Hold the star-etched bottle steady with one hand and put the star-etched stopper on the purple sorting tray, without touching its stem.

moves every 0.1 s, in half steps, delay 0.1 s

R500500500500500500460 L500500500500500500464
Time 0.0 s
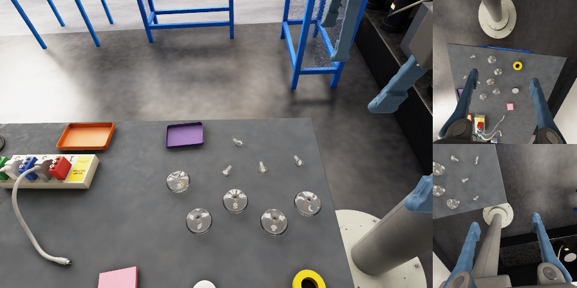C552 R557585387500600500510500599124e586532465 L547567299500600500490500400124e556530221

R492502494500498502460 L490504503502496500500
R475504485498496504460 L476512505506488500500
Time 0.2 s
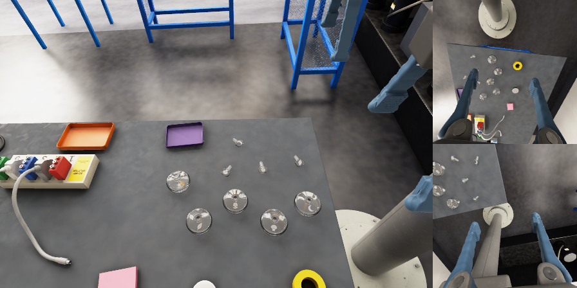C552 R557585387500600500510500599124e586532465 L547567299500600500490500400124e556530221

R454506475496494508500 L454524509512476499500
R436508464497492512460 L437534512518466499500
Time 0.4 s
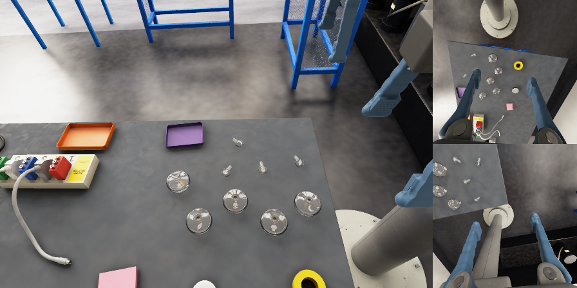C552 R555585386499600499509501600108e585532464 L544568299500600502494502400100e556531220

R425510458495490514460 L425538514522462499500
R421512455495490514460 L421540517524460499500
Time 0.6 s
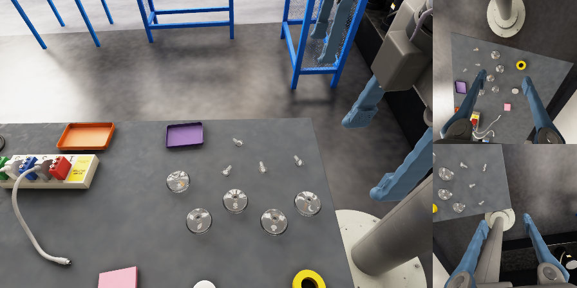C552 R549586383495600498506502600084e582533462 L538571301500600508505508400088e556534220

R419512455495490516460 L419542517524458499500
R419512455495490516460 L421544519524458497500e498570496
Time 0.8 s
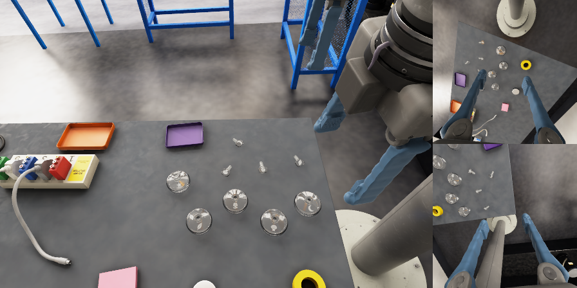C552 R542587379491600496503504600073e579533459 L531575302500599515517514403088e556540219

R419514455497490516464 L421544519524458495500
R419514457497490516500 L421544519526460492500
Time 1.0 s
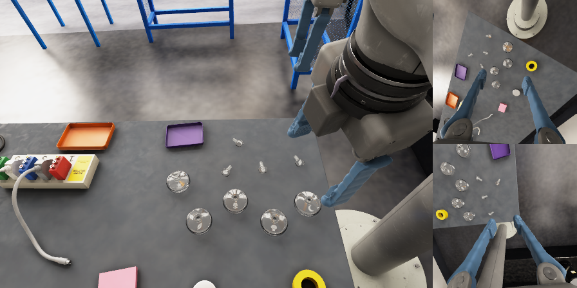C552 R535588375487599495500505600036e575534456 L524579304499598522530521407088e555545218

R419514455497490518500 L421544519525460490500
R419514455495490518500 L421544519525460490500
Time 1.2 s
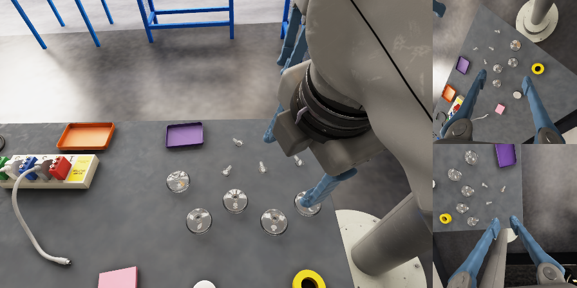C552 R528589371483598494496505600024e572535452 L517583305499596529542526413088e555551219

R421516455495488518500 L423544521523460489500
R421518457497488516500 L423544521523460489500
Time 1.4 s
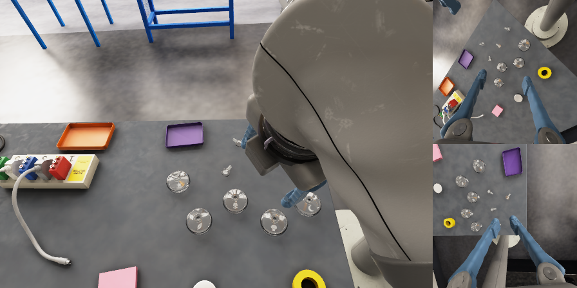C552 R520590367478597492493506600024e569536449 L510586307498593535553531421088e555556220

R421520457497490518500e470526462 L423546523525462487500
R419520457497490518500 L423548523525462485500
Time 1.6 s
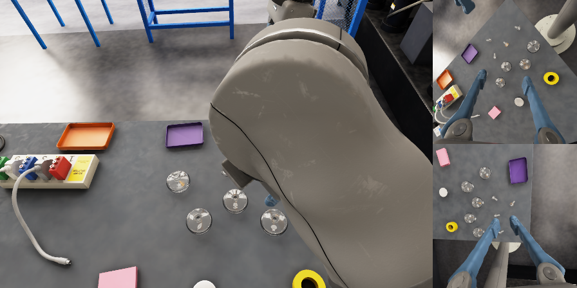C552 R514592363474596491489507599024e566537445 L504590309498591542563533430088e554561221

R421522457497490518500 L425548522525462483500
R421522457497490518500 L427548524525462483500e496560534
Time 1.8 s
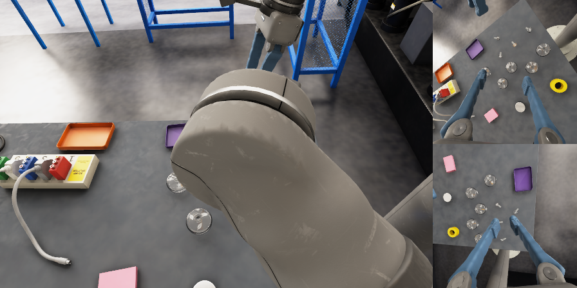C552 R506594359469595489486507599024e564539442 L497595311498588548573535441088e554566223

R421526457499490518500 L427550524525464483500
R421526457499490518500 L427552524525466481500
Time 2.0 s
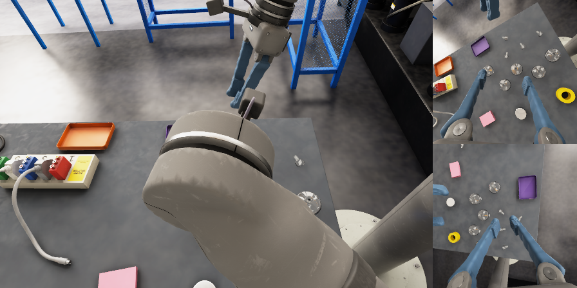C552 R500596355465593487482507598024e561541438 L490599312497584554581534452088e553570226

R423528458499490518500 L429552526525466479500
R423530458497490518500 L432552528525466477500
